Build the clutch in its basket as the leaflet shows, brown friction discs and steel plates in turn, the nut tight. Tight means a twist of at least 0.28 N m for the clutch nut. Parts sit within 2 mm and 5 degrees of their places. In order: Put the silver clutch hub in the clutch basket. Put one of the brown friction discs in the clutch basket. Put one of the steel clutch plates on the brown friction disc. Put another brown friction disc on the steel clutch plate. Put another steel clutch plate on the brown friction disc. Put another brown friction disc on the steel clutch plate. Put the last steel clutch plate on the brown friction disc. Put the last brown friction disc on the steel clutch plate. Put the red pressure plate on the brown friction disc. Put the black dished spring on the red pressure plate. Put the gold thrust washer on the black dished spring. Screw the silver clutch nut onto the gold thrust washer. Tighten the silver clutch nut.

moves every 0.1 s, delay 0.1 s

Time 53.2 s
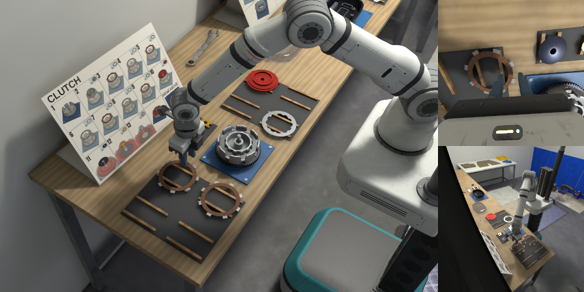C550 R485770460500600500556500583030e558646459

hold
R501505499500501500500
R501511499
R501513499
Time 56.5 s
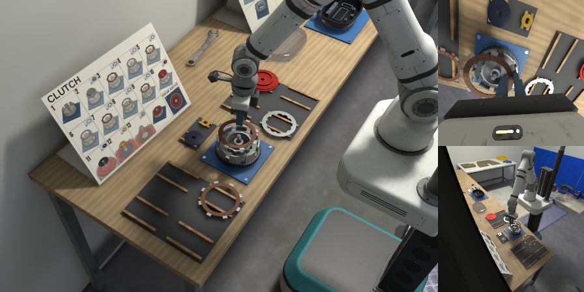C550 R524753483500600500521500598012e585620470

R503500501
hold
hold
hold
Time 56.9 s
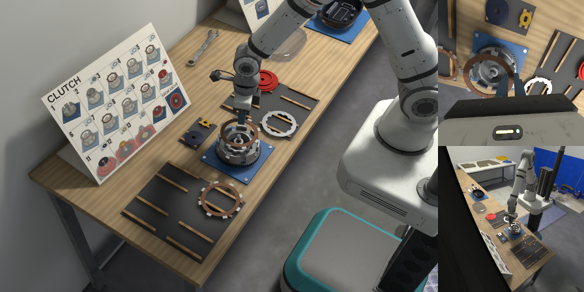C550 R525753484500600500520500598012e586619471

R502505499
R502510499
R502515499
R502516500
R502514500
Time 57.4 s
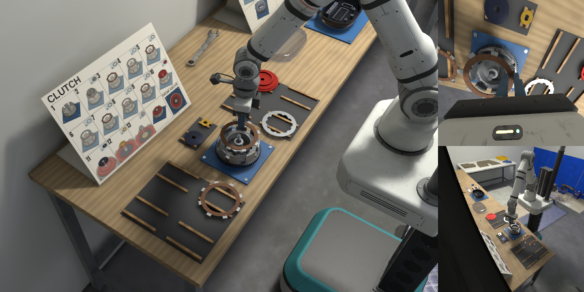C550 R525756484500600500520500598012e583621471

R502510500
R501506500
R501503500500500500518
hold
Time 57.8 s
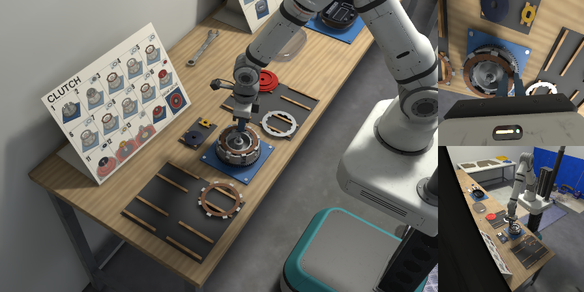C550 R526761484500600500520500598012e580623472

hold
hold
hold
hold
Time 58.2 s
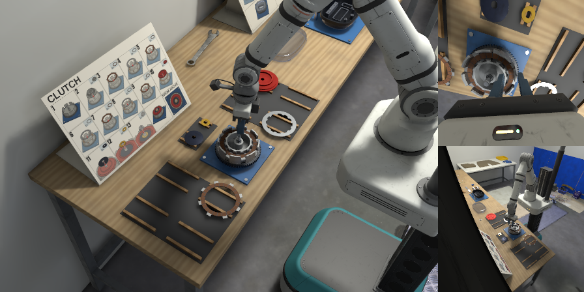C550 R525761484500600500520500598030e580623472

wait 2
R502496499500502500500
R503492500500505500500
R509490502500509500500
R515490505500511500500
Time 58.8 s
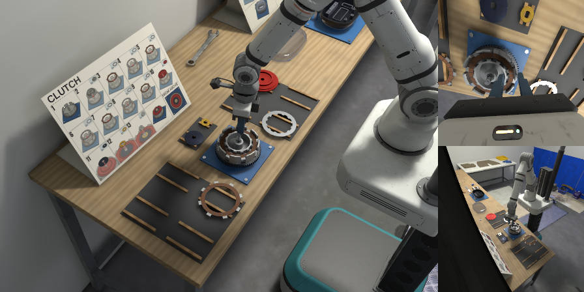C550 R526760484500600500523500597030e581622472

R521492508500513500500
R524496509500514500500
R521499508500513500500
R517500506501510500500
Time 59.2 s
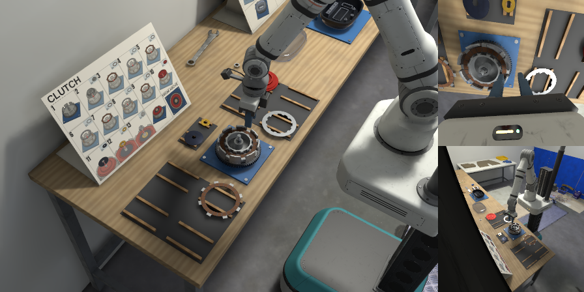C550 R533756487500600500540500592030e587618473

R512500505501507500500
R511500504500506500500
R514502505500508500500
R520505507500511500500
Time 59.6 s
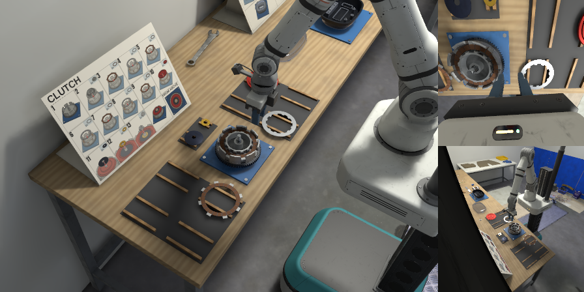C550 R539756489500600500551500586030e590617474

R524512509500512500500
R524519509500512500500
R518526507
R512528505
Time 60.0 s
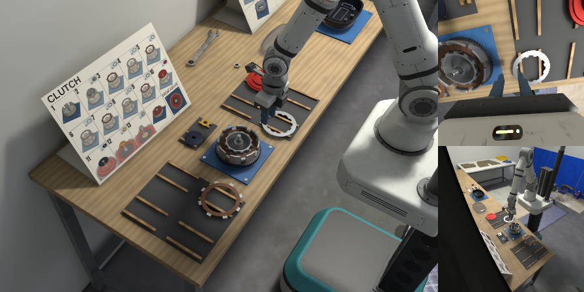C550 R547761492500600500565500576030e590617477

R507523502500500500500
R503516500
hold
R501503500
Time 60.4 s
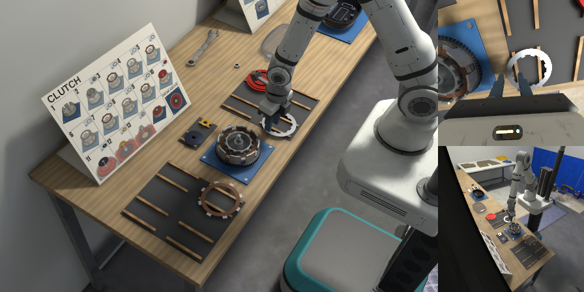C550 R550770493500600500566500575030e584622480

hold
hold
R501502498500499500500
R502504497500497500500
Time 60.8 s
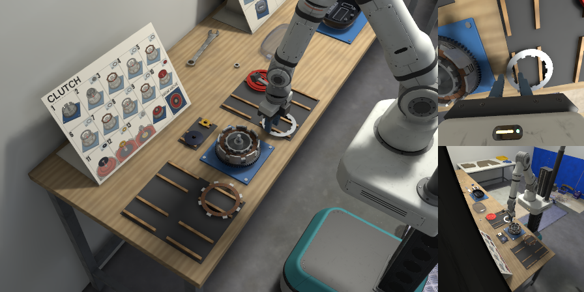C550 R550771493500600500566500575030e583623480

R503507497500496500500
R503508497500496500500
R502509498501497500500
R502508499
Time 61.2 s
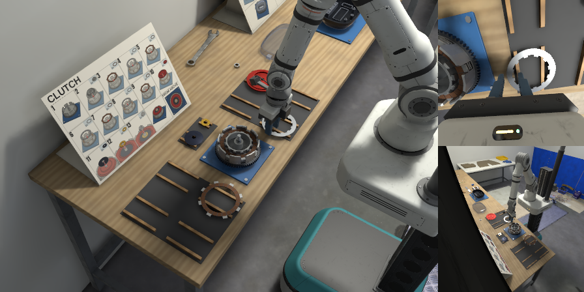C550 R550773492500600500562500578030e581624480

R501506499
hold
hold
hold
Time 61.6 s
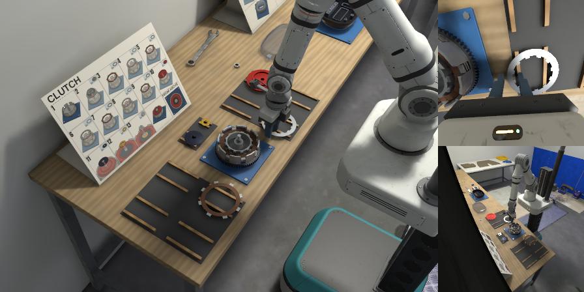C550 R550775492500600501561499579030e579626480

R502501500500500501470
hold
hold
hold
hold
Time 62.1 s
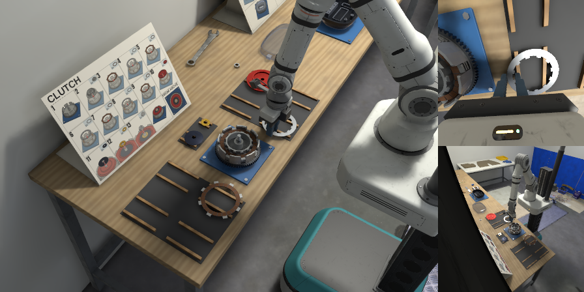C550 R551775492500600500561500579017e580626481

hold
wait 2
R501494499500499500500
R500485498500497500500
R498471496500495500500
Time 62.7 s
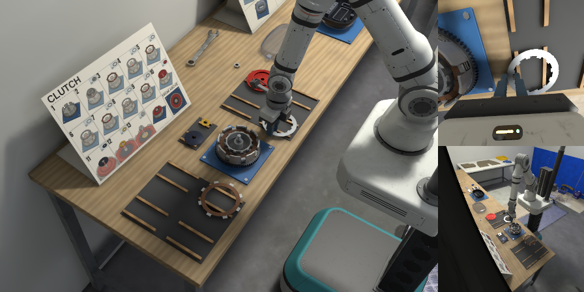C550 R551774492500600500561500579016e580625480

R495460492500493500500
R486458483500492500500
R477463473500491500500
R468475464500490500500
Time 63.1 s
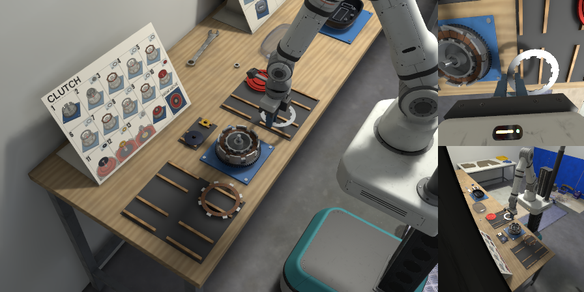C550 R547760488499600500553500585016e591616474

R464487460500490500500
R463496459500490500500
R465500461499491500500
R470501466499493500500
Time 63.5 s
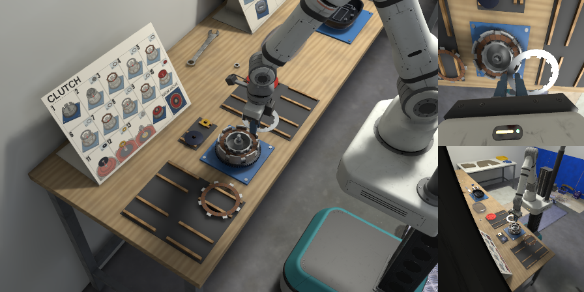C550 R532752473500600501541499591016e590616465

R476502472500494500500
R484502480500495500500
R490501488
R496500494
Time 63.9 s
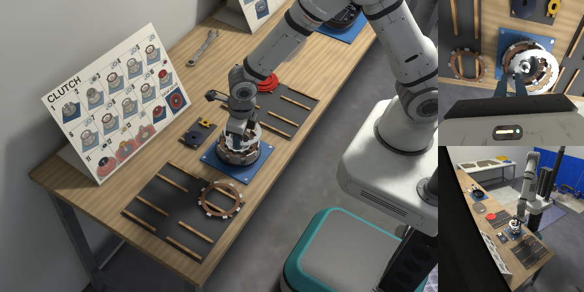C550 R520753461501600501531499595016e583621459

R500500498500500501500
R502500500
hold
R501501500
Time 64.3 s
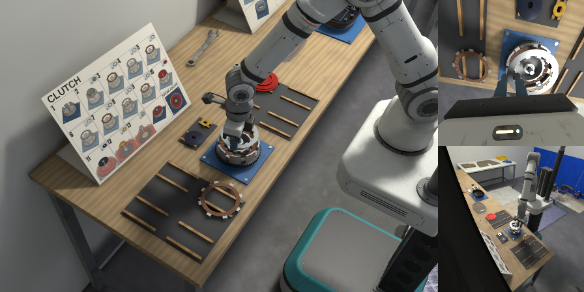C550 R519753460500600500531500595016e583621459

R501505500
R502510501
R502514501
R502516500
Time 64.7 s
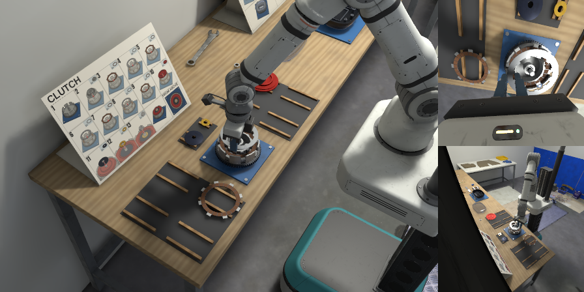C550 R519755460500600500531500595016e581622459

R501515500
R501511500
R502506500
R502503500500500500514
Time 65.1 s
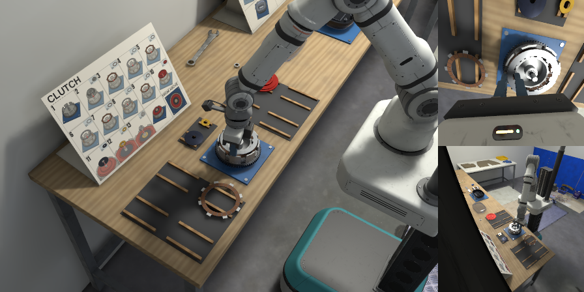C550 R519761461500600500531500595016e577625459

hold
hold
hold
hold
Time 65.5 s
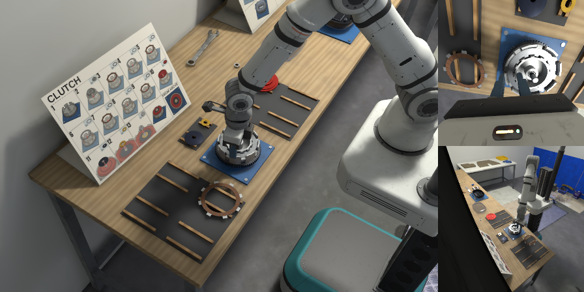C550 R519761461500600500531500595030e577625459

hold
hold
R501494498500499500500
R500489495500498500500
R497487486500497501500
